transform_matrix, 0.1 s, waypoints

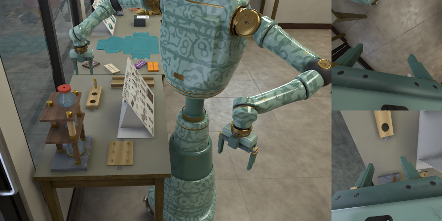R 294 -522 263, 0 1 -100, -73 69 1, 65. L 330 420 289, 0 0 -100, 0 100 0, 110. Base. Camera 1099 753 1051, -62 -53 -58, -67 74 3
right matrix: -0.688 -0.726 0.001 0.294 -0.726 0.688 0.009 -0.522 -0.007 0.006 -1.000 0.263; gripper: 0.065
left matrix: -1.000 0.000 0.000 0.330 0.000 1.000 -0.001 0.420 0.000 -0.001 -1.000 0.289; gripper: 0.110
base: 0.000 0.000 0.000

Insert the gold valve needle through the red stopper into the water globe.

right matrix: -0.669 -0.743 -0.004 0.240 -0.743 0.669 0.008 -0.571 -0.003 0.009 -1.000 0.230
left matrix: -1.000 0.000 0.000 0.331 0.000 1.000 0.000 0.420 0.000 0.000 -1.000 0.289
base: 0.000 0.000 0.001
